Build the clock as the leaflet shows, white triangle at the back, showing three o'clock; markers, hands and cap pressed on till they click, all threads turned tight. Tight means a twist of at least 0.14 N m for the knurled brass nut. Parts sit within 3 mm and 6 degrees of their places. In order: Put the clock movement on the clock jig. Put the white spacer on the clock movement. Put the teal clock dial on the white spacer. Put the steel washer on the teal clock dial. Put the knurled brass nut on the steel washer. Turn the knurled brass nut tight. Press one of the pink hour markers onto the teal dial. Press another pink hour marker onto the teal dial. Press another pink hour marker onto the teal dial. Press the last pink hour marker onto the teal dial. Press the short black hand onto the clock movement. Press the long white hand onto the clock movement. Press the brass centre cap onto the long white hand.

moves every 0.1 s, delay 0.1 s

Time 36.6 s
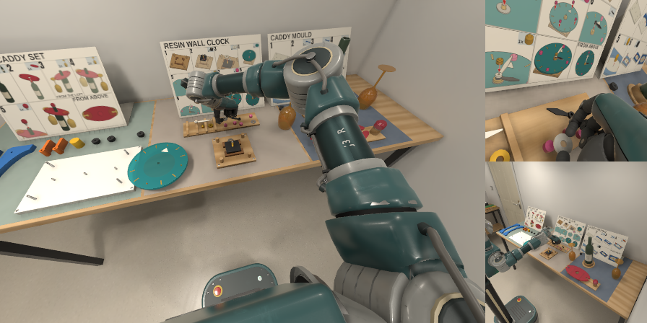C553 R482610385499600501568500573010t518529607i518564608m506545564r490542557l478541552e533538324 E486553

R505490475500519499500
R505491475500518500500
R506493474499518500500
R506493475499519500500
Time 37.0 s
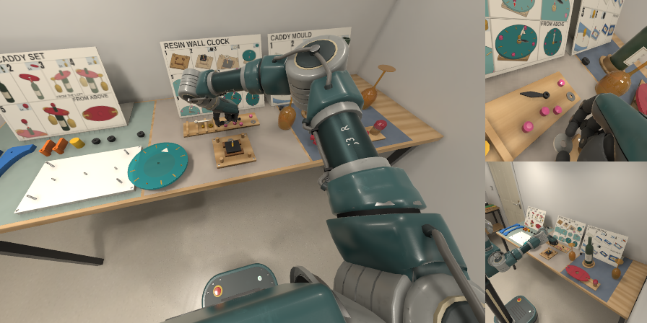C553 R485607375500600500585500553010t518529607i518564608m506545564r490542557l478541552e534535324 E486553

R506493475500519500500
R506493475500518500500
R506494475500518499500e498492498
R506494475499518499500e496488497
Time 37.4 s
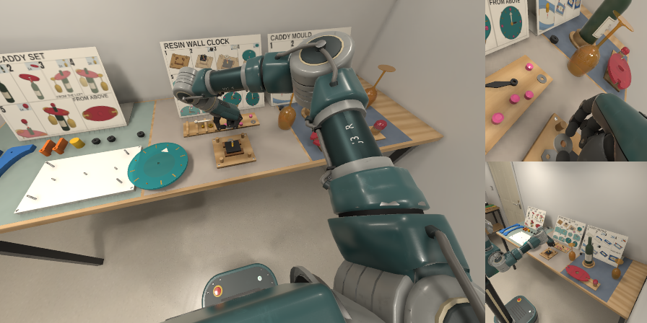C553 R487605366500600501595500532010t518529607i518564608m506545564r490542557l478541552e534534323 E486553

R505494475499518500500e498489497
R505495476500518500500e500491497
R505497479500516500500e499490497
R503501486499511500500e498494498
